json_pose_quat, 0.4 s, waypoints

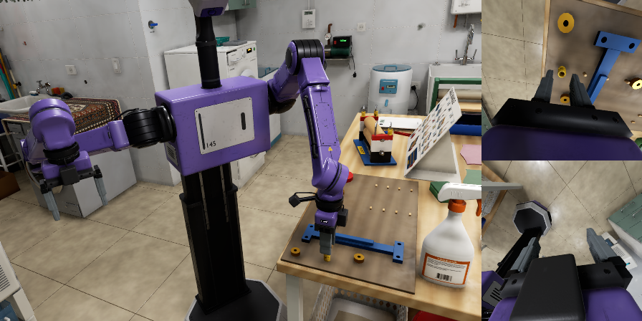R 258 -460 270, 0 0 -100, 0 -100 0, 94. L 503 84 61, 0 0 -100, -56 83 0, 34. Base. Camera 1044 -433 661, -81 42 -42, 49 87 -9
{"right": {"position": [0.258, -0.460, 0.270], "rotation": [0.000, 1.000, 0.000, 0.000], "gripper": 0.094}, "left": {"position": [0.503, 0.084, 0.061], "rotation": [0.002, 0.295, -0.955, 0.000], "gripper": 0.034}, "base": [0.000, 0.000, 0.000]}

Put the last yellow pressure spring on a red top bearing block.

{"right": {"position": [0.258, -0.461, 0.270]}, "left": {"position": [0.503, 0.084, 0.032], "rotation": [0.003, 0.290, -0.957, 0.000]}, "base": [0.000, 0.000, -0.001]}
